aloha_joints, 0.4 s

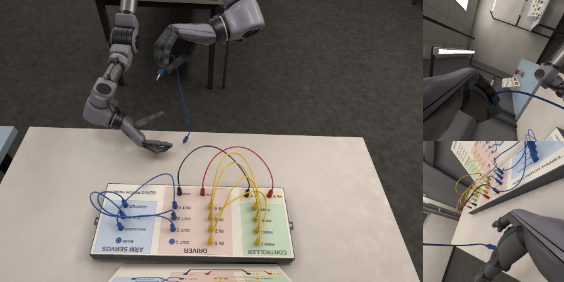R joints 53 2 45 66 -83 30, 672 -60 89, -38 91 -15, 84 27 -46, 96, tips 15 -11 123, 26 102 125, 5 101 125, -16 101 123, -38 96 106. L joints 72 -10 66 58 -84 -68, 714 -28 391, 52 -52 -68, 15 84 -53, 6, tips 15 -35 124, 21 -56 125, 5 -55 125, -11 -50 122, -29 -52 109. Torso joints 354. Base. Camera 1287 73 839, -61 3 -79, -1 100 4
[1.258, -0.170, 1.159, 1.013, -1.465, -1.195, 0.06, 0.015, -0.035, 0.124, 0.021, -0.056, 0.125, 0.005, -0.055, 0.125, -0.011, -0.050, 0.122, -0.029, -0.052, 0.109, 0.933, 0.035, 0.781, 1.154, -1.445, 0.520, 1.00, 0.015, -0.011, 0.123, 0.026, 0.102, 0.125, 0.005, 0.101, 0.125, -0.016, 0.101, 0.123, -0.038, 0.096, 0.106, 0.354, 0.000, 0.000, 0.000]

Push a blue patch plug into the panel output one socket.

[1.258, -0.170, 1.158, 1.013, -1.465, -1.196, 0.00, 0.018, -0.051, 0.119, 0.020, -0.044, 0.120, 0.005, -0.049, 0.122, -0.012, -0.051, 0.122, -0.029, -0.052, 0.109, 0.937, 0.035, 0.784, 1.138, -1.448, 0.479, 0.87, 0.015, -0.002, 0.124, 0.025, 0.095, 0.125, 0.005, 0.092, 0.125, -0.015, 0.094, 0.122, -0.037, 0.088, 0.109, 0.354, 0.000, 0.000, 0.000]
